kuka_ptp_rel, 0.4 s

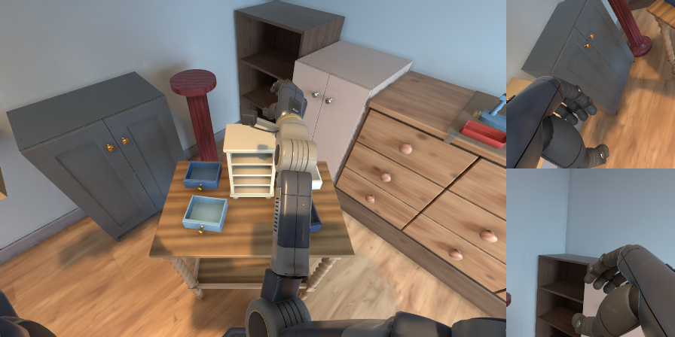R joints -58 41 49 101 -27 -35 24, 638 -45 1144, 79 32 -52, 61 -43 67, 41, tips 15 19 124, 21 75 125, 4 75 125, -12 76 122, -28 78 109. L joints 51 101 90 69 -66 -111 -112, 231 663 1088, 0 0 -100, -100 0 0, 41, tips 15 -19 124, 21 -75 126, 4 -75 125, -12 -76 122, -28 -78 109. Torso joints 601. Base. Head 0 48. Camera 112 3 1461, 67 0 -74, 0 -100 0

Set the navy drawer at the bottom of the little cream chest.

R: PTP_REL {A1 25.55, A2 -20.68, A3 -18.88, A4 2.20, A5 48.64, A6 5.66, A7 -18.83}
R: GRIP(41.5)
L: PTP_REL {A1 0.18, A2 0.05, A3 0.02, A4 -0.25, A5 0.00, A6 -0.03, A7 0.11}
L: GRIP(41.2)
SET_torso({t1 -0.9})
